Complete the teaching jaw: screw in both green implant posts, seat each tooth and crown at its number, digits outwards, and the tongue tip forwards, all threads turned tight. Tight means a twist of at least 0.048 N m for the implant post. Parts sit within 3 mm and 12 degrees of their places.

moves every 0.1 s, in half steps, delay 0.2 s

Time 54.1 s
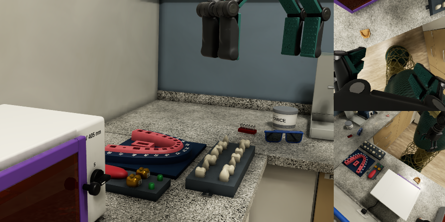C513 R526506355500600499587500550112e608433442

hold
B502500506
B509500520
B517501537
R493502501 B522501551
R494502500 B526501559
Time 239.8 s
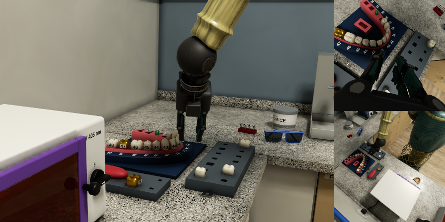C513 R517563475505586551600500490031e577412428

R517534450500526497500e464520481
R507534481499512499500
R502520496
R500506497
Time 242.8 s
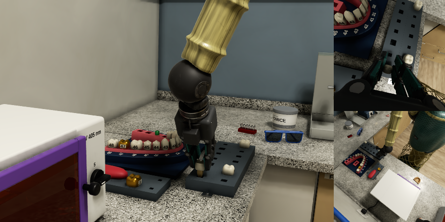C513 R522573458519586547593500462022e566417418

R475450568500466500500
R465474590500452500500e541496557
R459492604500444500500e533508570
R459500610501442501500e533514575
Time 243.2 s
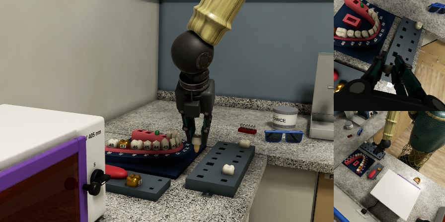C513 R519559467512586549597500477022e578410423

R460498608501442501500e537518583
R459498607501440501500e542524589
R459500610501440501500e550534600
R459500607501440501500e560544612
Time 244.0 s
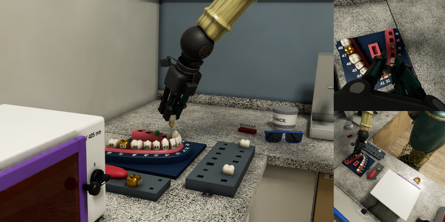C513 R502559514471587541580498560022e600422465

R489540518501488501500e491534526
R494526500e484514503
R496510496e490504498
Re496500498
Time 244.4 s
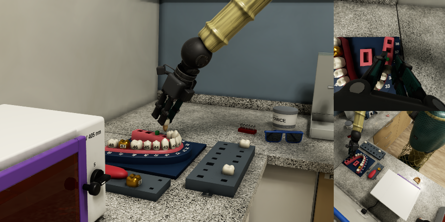C513 R499567526462586534566499575022e605435480

hold
hold
hold
hold
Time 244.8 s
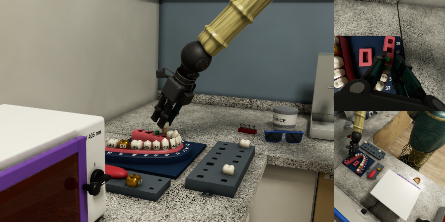C513 R498568526462586535566499575022e604436480

hold
hold
hold
hold
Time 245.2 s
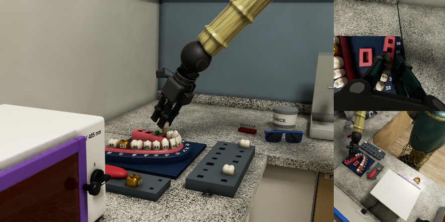C513 R498568525462586535566499575022e604436480

R501506499499500499500
R501514499
R500524500
R500528500
R500526500
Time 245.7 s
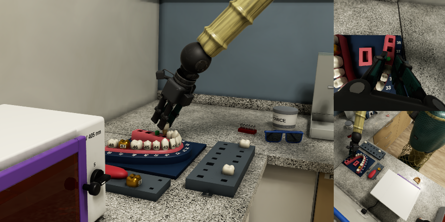C513 R498570525463586534566499575022e603437481

R501520499
hold
hold
R500502500
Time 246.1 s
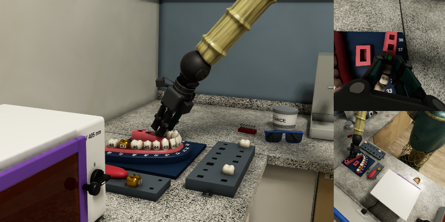C513 R498575525462586534566499575022e599438480

hold
R500502500500498500515
hold
R499502499
hold
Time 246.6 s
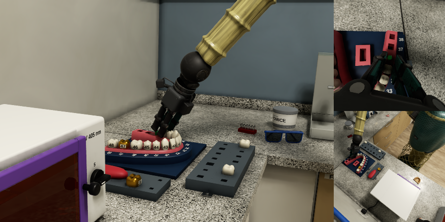C513 R499576526462586534565499576028e599438480

hold
R500492500
R500486500
R500474500
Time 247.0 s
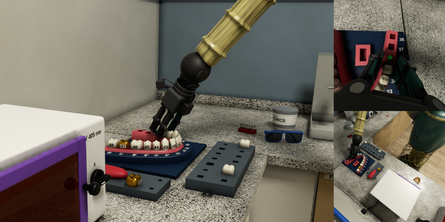C513 R498576525462586534565499576037e599438480

R499462493499502499500
R494448473497512497500e510470481
R490444447496526496500e486454454
R484464410495542494500e443450422
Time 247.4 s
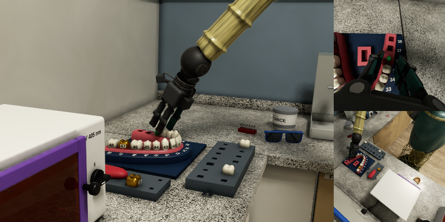C513 R498571525463586534566499575037e602436480

R477490381491556492500e413460403
R475502370489562494500e406472401
R477504370489564494500e417484410
R479504371488564495500e425492419
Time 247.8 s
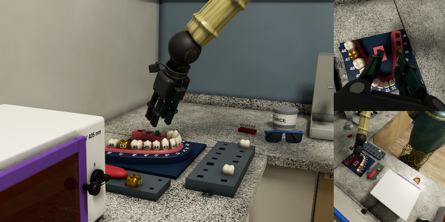C513 R495563508476589538585500553037e592427465

R477504370486562496500e433500428
R475504367486562499500e441502434
R476506368486562499500e445506439
R476512377487560501500e449510443
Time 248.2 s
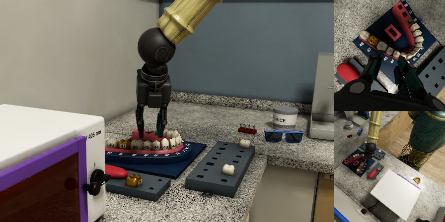C513 R490564480497593537600500508037e575424447

R479522390489554502500e453516454
R486536427491536502500
R493542466496516501500
R499532490497506500500
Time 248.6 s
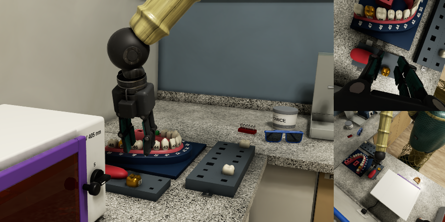C513 R484566453510596527594500465037e564426434

R500516497
hold
hold
hold
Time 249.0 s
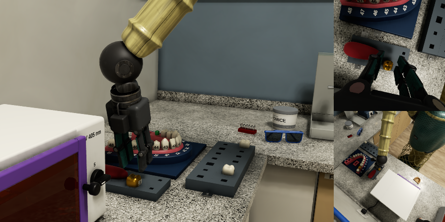C513 R483573449511596524591500458037e559429432

hold
hold
hold
hold
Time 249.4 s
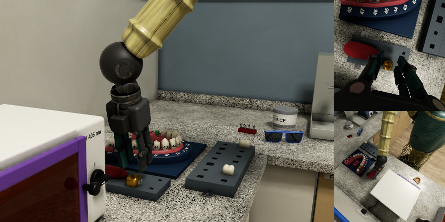C513 R483573449511596524591500458037e559429432

hold
R501508499
R503518497
R503528497
R501532499
R500528500e487518504
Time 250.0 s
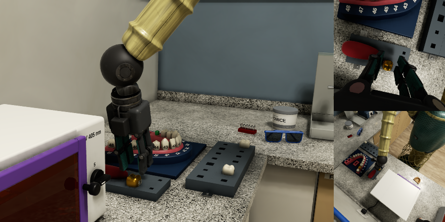C513 R483575448511596524591500458037e558430432

R499520499e491514505
hold
R501504499
hold
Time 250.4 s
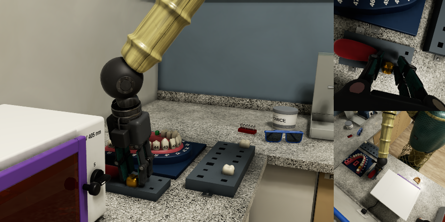C513 R484581448511596524591500458037e556433432

R500500500
R500498500500500500463
hold
R500500500
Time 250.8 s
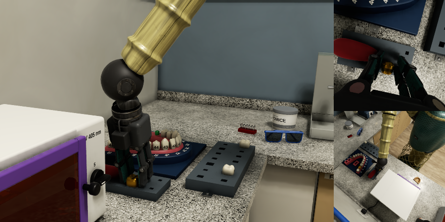C513 R484581448511596524591500458037e555434432

hold
hold
hold
R500494500
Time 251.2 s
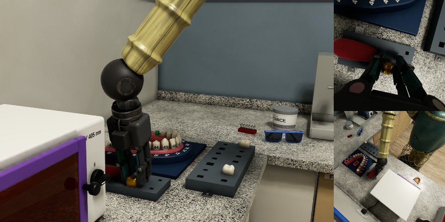C513 R484581448511596524591500458030e555434432

R500484500
R501468499
R500456500500498500500
R501440513500494500500e533470513
R503434530500486500500e545470529
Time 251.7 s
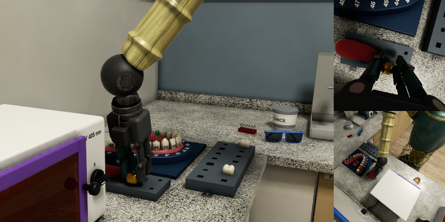C513 R484578448511596524591500458030e557432432

R506448564500470500500e552482552
R509472597500456500500e554498575
R509490615500448500500e555510591
R509498618500444500500e557518594
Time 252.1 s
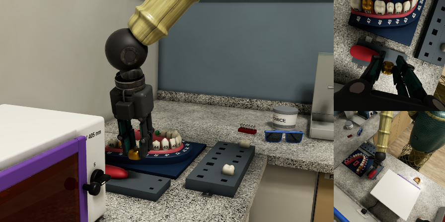C513 R484565455508596526595500470030e566426438

R509498618500444500500e563526597
R511498617501444501500e565532597
R511498617501444501500e571538597
R510500620501444501500e574548598
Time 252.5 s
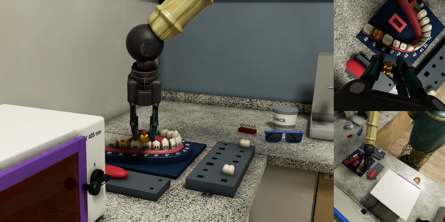C513 R487564481498597526599499511030e579430459

R510500620501444501500e576556593
R511498617501444501500e574562589
R511500614503444500500e568568582
R510506604503450500500e557570570
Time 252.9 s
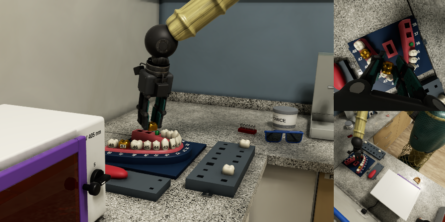C513 R490564507487597522586500551030e596440480

R506520570500466500500e533556546
R502530536501480501500e509538525
R499524511
R497510500
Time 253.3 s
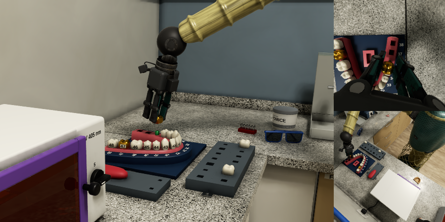C513 R492566529480597516563500577030e608455495

hold
hold
hold
R501500499
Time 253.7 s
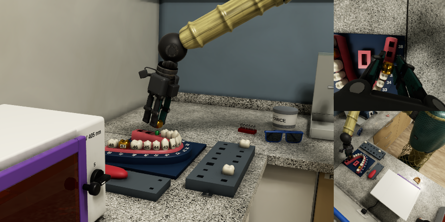C513 R492570530479596517560499580030e608457496

hold
hold
hold
R499506496
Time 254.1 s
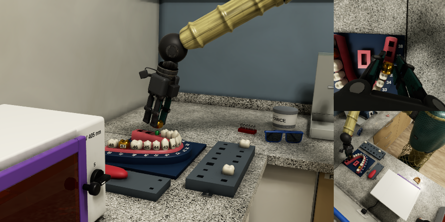C513 R492570530479596517561499580030e608457496

R499512496
R499518496
R500522497
R501522499
R499518499499500499500
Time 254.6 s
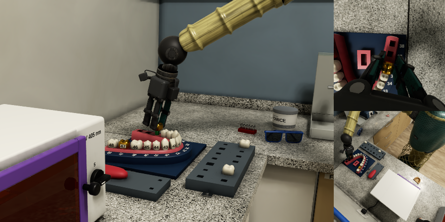C513 R492572530479596517561499580030e607458496

R499510499
hold
hold
R501502499500500500510
